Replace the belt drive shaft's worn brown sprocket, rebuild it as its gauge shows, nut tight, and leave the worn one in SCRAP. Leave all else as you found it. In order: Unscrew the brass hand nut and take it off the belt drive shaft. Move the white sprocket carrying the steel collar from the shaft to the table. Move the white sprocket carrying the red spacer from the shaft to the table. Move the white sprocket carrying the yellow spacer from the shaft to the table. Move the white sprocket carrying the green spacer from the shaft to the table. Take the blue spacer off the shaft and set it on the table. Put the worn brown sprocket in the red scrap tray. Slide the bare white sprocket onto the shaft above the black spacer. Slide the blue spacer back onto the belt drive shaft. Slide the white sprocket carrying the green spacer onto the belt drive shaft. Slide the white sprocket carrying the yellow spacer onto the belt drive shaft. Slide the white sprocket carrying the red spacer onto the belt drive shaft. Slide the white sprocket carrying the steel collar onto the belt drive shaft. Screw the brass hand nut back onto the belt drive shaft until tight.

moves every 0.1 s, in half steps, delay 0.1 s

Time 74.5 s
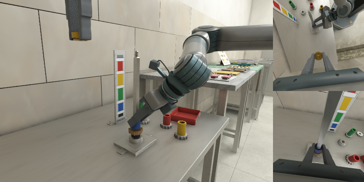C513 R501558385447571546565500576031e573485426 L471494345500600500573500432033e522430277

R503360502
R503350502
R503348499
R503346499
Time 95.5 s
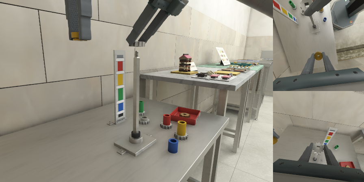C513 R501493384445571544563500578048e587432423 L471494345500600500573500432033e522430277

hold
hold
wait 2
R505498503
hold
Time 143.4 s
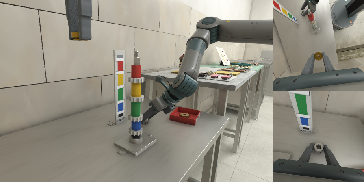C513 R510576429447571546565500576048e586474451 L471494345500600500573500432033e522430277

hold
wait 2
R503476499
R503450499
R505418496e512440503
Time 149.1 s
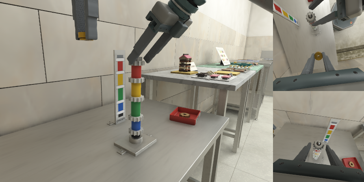C513 R505506381447570547567500575066e586429415 L475493350500600500573500432033e523429279

R613484443 L590482606e516472573
R619488455 L594484611e517476579
R616492467 L593488610e518480582
R601496478 L585492603e517484579
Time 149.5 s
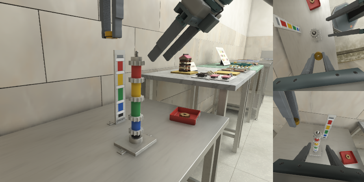C513 R520504372446570547566500575066e589423411 L488491365500600500573500432033e525424289

R580496488 L577498590e516490570
R552498494 L558510568e508498553
L541524547e502506537
L524536526
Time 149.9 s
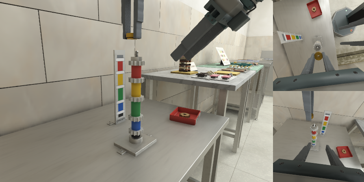C513 R534503369447570547566500575066e592418410 L501491381500600500573500432033e528422301

L513542513
L507532504
hold
L504504501
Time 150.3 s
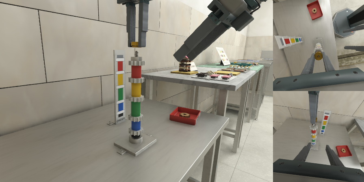C513 R535504369447570547567500575066e592418410 L502497383500600500573500432033e527423302

hold
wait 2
L502498501
L503500502
L503504502
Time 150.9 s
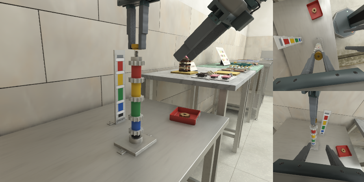C513 R535503369447571547567500575066e592418410 L502498383500600500573500432033e527424302

L503508502
L503512499
L503512499
L503514499
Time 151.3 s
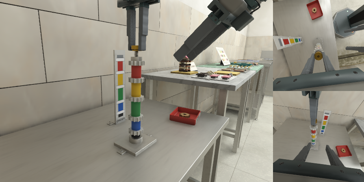C513 R535503369447571547567500575066e592418410 L502499383500600500573500432033e527424302

L503512499
hold
L503504502
hold
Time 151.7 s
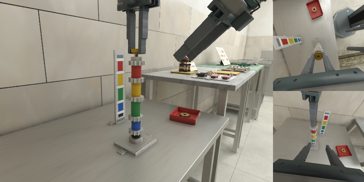C513 R535504369447571547567500575066e592418410 L502501383500600500573500432033e526425302

hold
L503502502500544500500e492514502
L503502502500586500500
R503498502 L504502501500624500500
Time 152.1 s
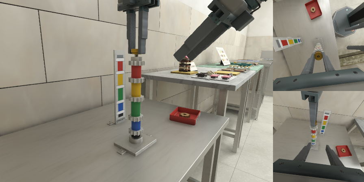C513 R535503369447571547567500575066e592418410 L502501383500600500567500425033e526425302

L504502501500638500500e473540497
L504502501500644500500
L504502501500646500500
L504502501500648500500e477540502
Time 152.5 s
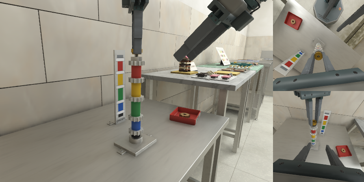C513 R535504369447571547567500575066e592418410 L502501383500600500502500400033e523430300

L504502501498648499500
L504502501498648499500
L504502501498648499500e481538504
L504502501500648500500
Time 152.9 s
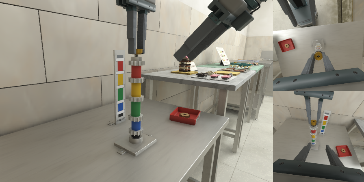C513 R535503369447571547567500575066e592418410 L502501383500600500431500428033e519436300

L504502501500648500500e485532504
L503502499498648499500
L503502499500648500500
L503500499500648500500e487532506
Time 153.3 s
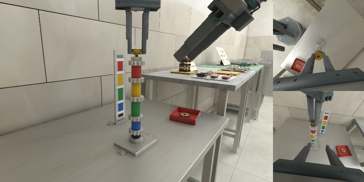C513 R535504369447571547567500575066e592418410 L502501383500600500400500497033e517441300

L503500499499646502500
L503500499499646502500
L503500499499646502500e489528509
L503498499499648502500
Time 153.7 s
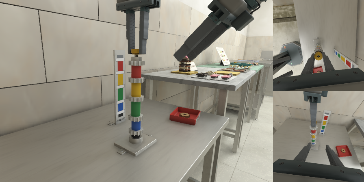C513 R535503369447571547567500575066e592418410 L502501383500600500427500568033e515445300

L502498501499648502500e492524509
L502498501499648502500
L502498501499646502500e493522510
L502498501499646502500
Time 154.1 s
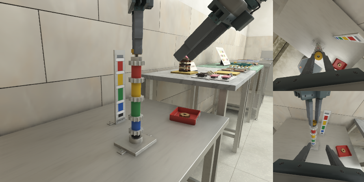C513 R535503369447571547567500575066e592418410 L502501383500600500496500600033e514449300

L502498501499646502500
L502498501499646502500e494522508
L502498501500640500500
L502498501500604500500
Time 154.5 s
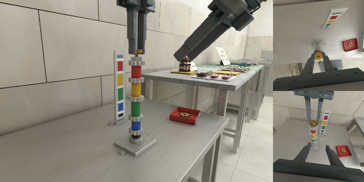C513 R535504369447571547567500575066e592418410 L502502383500600500567500574033e512453301

hold
hold
hold
hold
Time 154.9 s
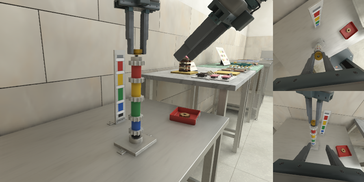C513 R535503369447571547567500575066e592418410 L502502383501600500589500546033e512455302

hold
L503498502499500502513
hold
hold
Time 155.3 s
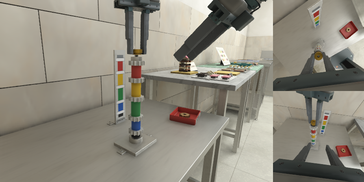C513 R535503369447571547567500575066e592418410 L502502383500600500589500545045e512455302

hold
L503496499500492500500
L503496499502454501500e501494498
L503498499502408501500
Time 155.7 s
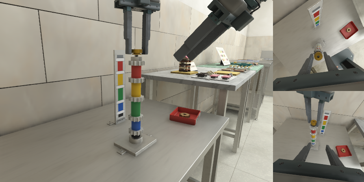C513 R535503369447571547567500575066e592418410 L502502383500600500588500547046e512455302

L502498501502372501500e505482496
L503498502500354500500
L503498502500346500500e508476498
L504498501500344500500
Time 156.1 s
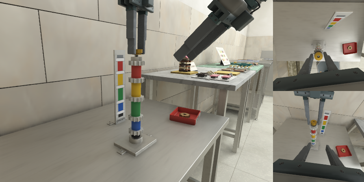C513 R535503369447571547567500575066e592418410 L502502383500600500543500590046e513452301

L503498499500344500500e508474498
L503498499500344500500
L503498499500344500500
L503496502500344500500e511476502
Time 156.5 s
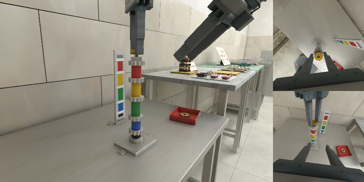C513 R535503369447571547567500575066e592418410 L502502383500600500462500592046e514448300

L504498501499344502500
L503496502499344502500e513470502
L503496499499344502500
L503498499502344501500e513468502
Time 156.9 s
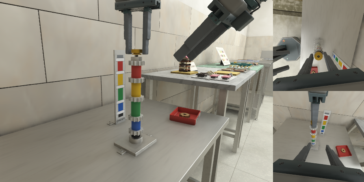C513 R535503369447571547567500575066e592418410 L502502383500600500406500534046e515444300

L503498499502344501500
L503498499502344501500
L503498499500342500500e516470506
L502498501500342500500
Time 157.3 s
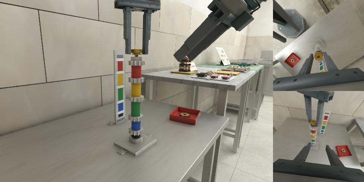C513 R535503369447571547567500575066e592418410 L502502383500600500417500444046e518438300

L502498501500344500500
L503498502500344500500e519466508
L504498501500344500500
L504496501502344501500e524460511
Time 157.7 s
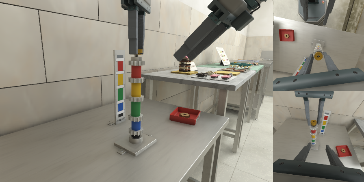C513 R535503369447571547567500575066e592418410 L502502383500600500475500403046e520434300

L503496499502344501500
L503496499502344501500e526462512
L503498499500344500500
L503498499500350500500e528462519
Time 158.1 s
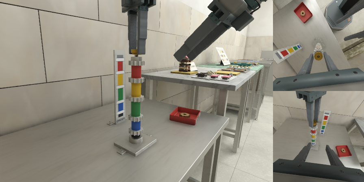C513 R535503369447571547567500575066e592418410 L502502383500600500564500423046e525426301

L502498501500380500500
L502496501500418500500
hold
L504498501500480500500
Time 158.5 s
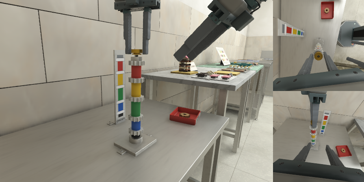C513 R535503369447571547567500575066e592418410 L502501383500600500593500464046e528422303

hold
L503498499499498502460
L502498501499500502460
L502498501499500502460
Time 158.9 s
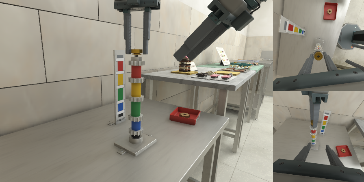C513 R535503369447571547567500575066e592418410 L502502383500600500595500469033e529422303

L503498499500500500490
L503498499500508500490
L503498499500546500490
L503498499500590500500e479528496
L502498501500624500500
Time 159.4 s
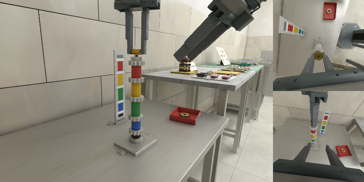C513 R535503369447571547567500575066e592418410 L502502383500600500593500464033e528422303

L503498502500642500500
L503498502500648500500e472542496
L503498502500650500500
L504498501500652500500e476540496
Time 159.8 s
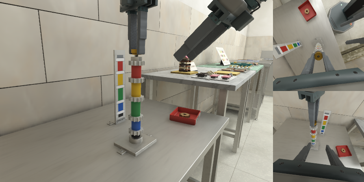C513 R535503369447571547567500575066e592418410 L502502383500600500549500413033e524428301

L504498501500652500500
L503498499500652500500e478540500
L503498499500652500500
L503498499500652500500e482536502
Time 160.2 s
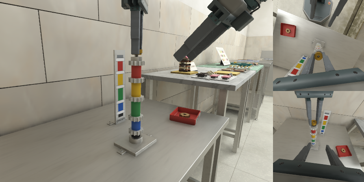C513 R535504369447571547567500575066e592418410 L502502383500600500471500404033e520434300

L504498501500652500500
L504498501498652499500
L504498501498652499500e484534506
L504498501498652499500
